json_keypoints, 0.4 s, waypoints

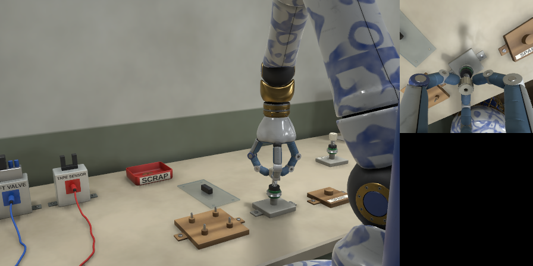R 442 -124 83, 0 0 -100, -90 -45 0, 26, tips 0 -22 132, 18 10 132, -18 10 131. Base. Camera -187 387 379, 87 -44 -23, -45 -89 -3
{"arm": {"points": [441.2, -124.5, 202.8, 462.2, -113.9, 82.9, 420.9, -134.5, 82.7], "thumb": [0.0, -21.8, 132.0], "index": [18.4, 9.9, 131.7], "middle": [-18.1, 9.5, 131.4]}, "base": [0.0, 0.0, 0.000]}

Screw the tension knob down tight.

{"arm": {"points": [440.8, -124.4, 203.1, 446.5, -100.5, 83.1, 436.2, -148.5, 83.1], "thumb": [0.0, -23.0, 132.0], "index": [19.8, 11.0, 131.8], "middle": [-19.6, 10.8, 131.9]}, "base": [0.1, 0.2, 0.000]}
